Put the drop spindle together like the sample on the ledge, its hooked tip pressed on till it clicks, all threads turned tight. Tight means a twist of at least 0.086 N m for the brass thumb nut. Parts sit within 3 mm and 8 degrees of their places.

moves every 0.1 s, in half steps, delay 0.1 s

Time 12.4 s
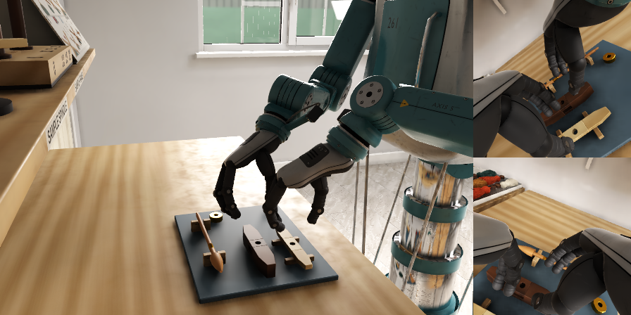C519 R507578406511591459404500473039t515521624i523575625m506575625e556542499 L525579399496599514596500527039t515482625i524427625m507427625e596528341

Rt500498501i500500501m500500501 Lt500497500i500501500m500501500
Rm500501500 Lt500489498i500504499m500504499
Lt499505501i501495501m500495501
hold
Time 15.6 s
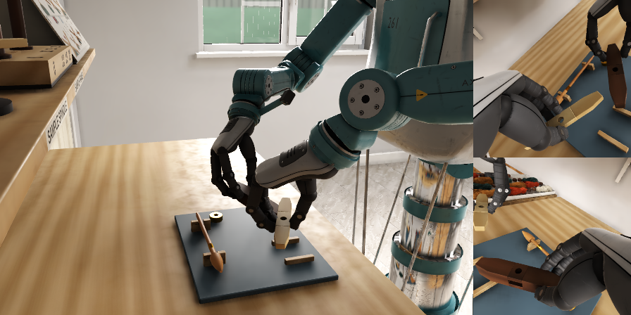C519 R504575423528591469427500432020t515528624i525563626m506563625e540532520 L515570382508596526598497479014t515468624i524439626m506438625e593505325

R507482493500472500500 L456520538522526494500
R507484493500472498500 L456520536522526494500
R507484493500472498500 L457520534521526496500
R507484493500474500500t504520494 L461518533519524496500
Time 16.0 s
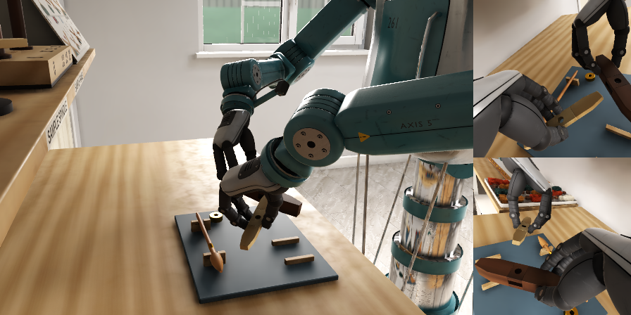C519 R506571422534591476442500418020t515528624i525563626m506563625e535528519 L506575390519590538592498460014t515468624i524439626m506438625e581510332

R505488495500480500500 L470512527515518497500
R502492498500488500500 L480508519509512498500
R502496498500494498500 L490504508504506499500
L497502504
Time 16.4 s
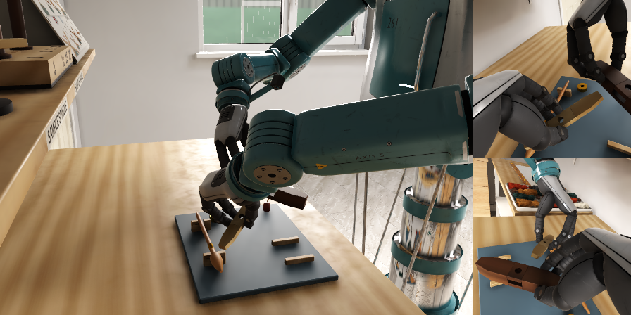C519 R507570421537591480451500413020t516528625i525563626m506563625e532526517 L501576395525587543587500451014t515468624i524439626m506438625e574514339

R500500500
hold
hold
L514504503508492512500e529504485
L526510503516486521500
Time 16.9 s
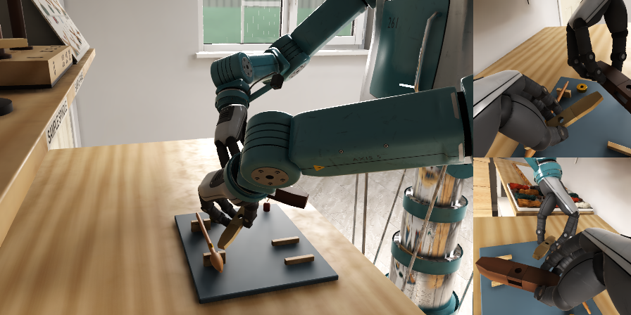C519 R507570421537591480451500413020t516528625i525563626m506563625e532526517 L501576395523587544588501452014t515468624i524439626m506438625e577515338

L531510500518484522500
L522508502515488519500
L515504509508494512500
L510502514
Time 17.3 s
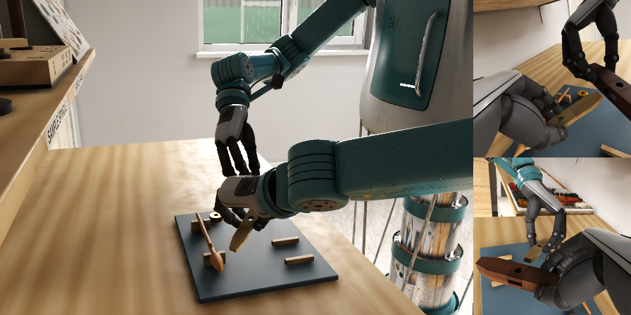C519 R507570421537591480451500413020t516528625i525563626m506563625e532526517 L506578396506583555590519462014t515468624i524439626m506438625e587519336

L506500513
L504500511
L503502507
L501502504
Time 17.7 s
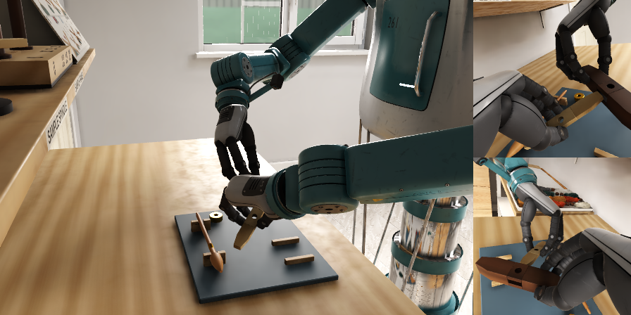C519 R507570421537591480451500413020t516528625i525563626m506563625e532526517 L507578399505583556590520462014t515468624i524439626m506438625e588519336

L502502502496498501500
L500498502491498502500
L500492500485496505500
L504486501478496508500t501482494m500508497
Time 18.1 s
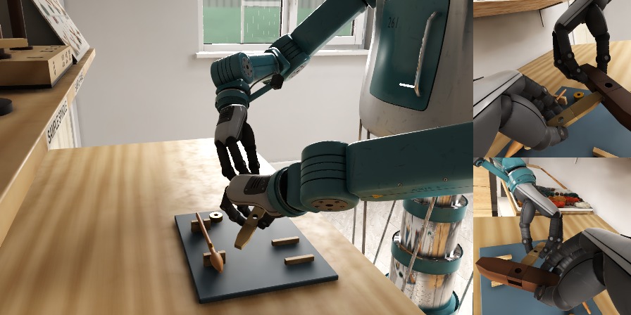C519 R507570421537591480451500413020t516528625i525563626m506563625e532526517 L507578399503585552591519462014t515468624i524439626m506438625e587517334

L508482502475496512500
Ri497488496m500494498 L507480505475496512500
L507482507478496510500
L505482507478494510500
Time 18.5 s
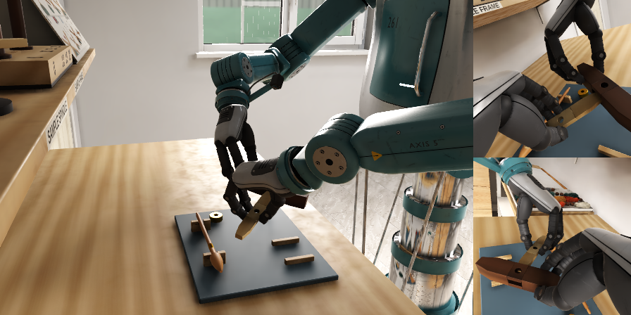C519 R507570421537591480451500413020t516528625i524563626m507563625e532526517 L509575399495593536590520462014t515468624i524439626m507438625e588514331

L506486509482496509500
L506490511487498506500
L506494513493498503500
L506496513498498502500
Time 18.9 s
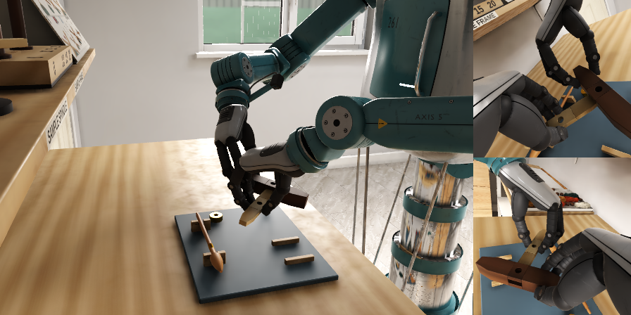C519 R507570421537591480451500413020t516528625i524563626m507563625e532526517 L510572401489596525590520462014t515468624i524439626m507438625e591518333

L504498509
hold
hold
Rt504524492i498486495m499493497 L500502500t501487496i499508497m500506497
Rt504527490i498484494m499491496 Lt500495499i500503499m500502499
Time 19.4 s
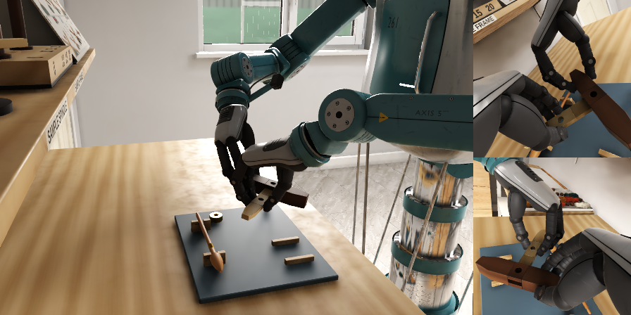C519 R507570421537591480451500413020t516528625i524563626m507563625e532526517 L510572402489596524590520462014t515468624i524439626m507438625e591518334

Rt504528490 Lt500501500i500499500m500499500
Ri497484494 Lt500501500i500499500m500499500
Lt500502500i500498500m500498500
Lt500502500i500498500m500498500
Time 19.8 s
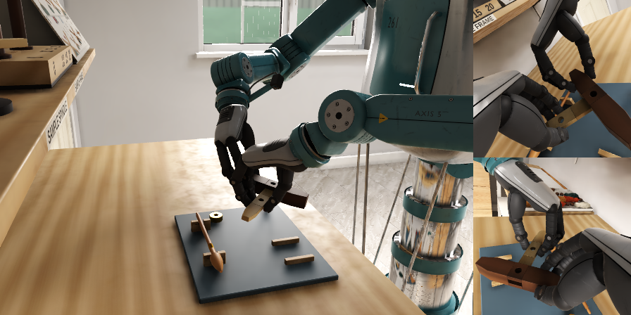C519 R507570421537591480451500413019t516528624i524563626m506562625e532526517 L510572402489596524590520462018t515470624i524437626m507436625e591519334

Lt500505500i499494500m500495500
Lt500506500i499493500m500494500
hold
Li500498500
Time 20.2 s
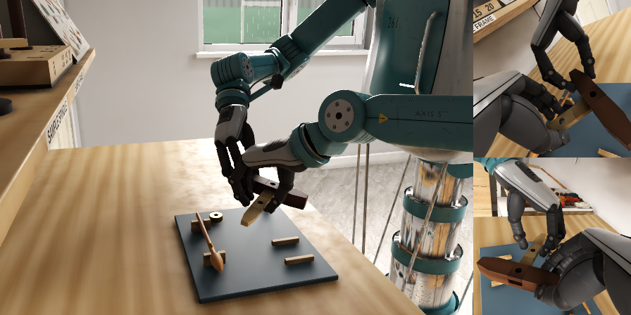C519 R507570421537591480451500413019t516528624i524563626m506562625e532526517 L510572402489596524590520462029t514475624i524431626m507431625e591518334

Lt501501500
hold
L498500498
L492504480505504497500
L482508458509506494500
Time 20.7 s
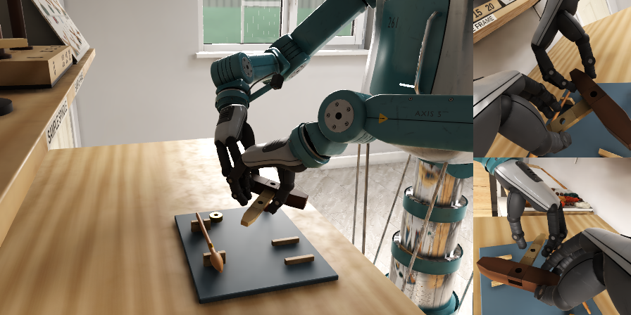C519 R507570421537591480451500413019t516528624i524563626m506562625e532526517 L510573401490596525590520461032t515477624i524430626m507429625e590517333

L474510446514504492500
L472510444514504490500
L474508442514504490500
L483510438514504492500e496492497
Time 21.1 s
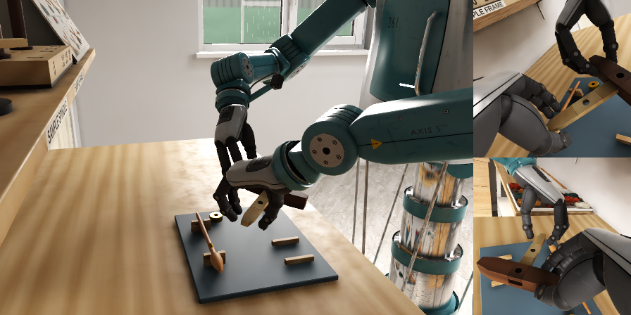C519 R507570421537591480451500413019t516528624i524563626m506562625e532526517 L504575389497594535590518460032t515477624i524430626m507429625e585508329

L495512442514504492500
L515508474
L529502508
L531498530500500500500
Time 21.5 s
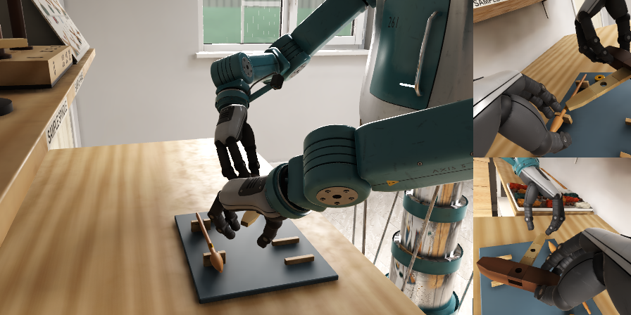C519 R507570421537591480451500413019t516528624i524563626m506562625e533525517 L507576383501591540590517460032t515477624i524430626m507429625e589509328

L523496539
Rm500492498 L519494540
L519496540
L517496538
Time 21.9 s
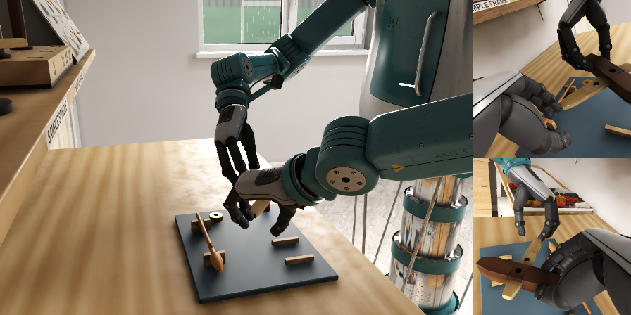C519 R507570421537591480451500413019t516529624i524563626m507563625e532525517 L511575391500591540590517460032t515477624i524430626m507429625e589508328

L516496534
L510498520
hold
L500500502
